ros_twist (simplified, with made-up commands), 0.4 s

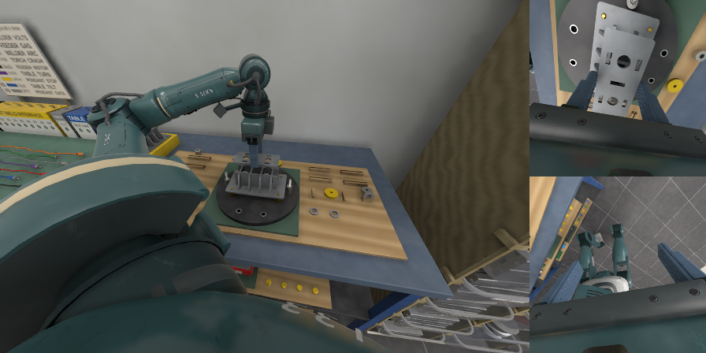R 303 -180 344, 0 0 -100, 0 -100 0, 110. L 345 399 160, 0 0 -100, 76 65 -1, 58. Base. Head 49 40. Camera 85 65 439, 50 58 -64, 76 -66 0

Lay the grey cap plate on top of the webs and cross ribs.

right_twist: {linear: {x: 0.000, y: 0.000, z: 0.000}, angular: {x: 0.00, y: 0.00, z: 0.00}}
right_gripper: {position: 0.110}
left_twist: {linear: {x: -0.002, y: 0.002, z: -0.059}, angular: {x: 0.00, y: 0.00, z: 0.00}}
left_gripper: {position: 0.046}
cmd_vel: {linear: {x: 0.000, y: 0.000}, angular: {z: 0.000}}
head: {pan: 0.00, tilt: 0.00}
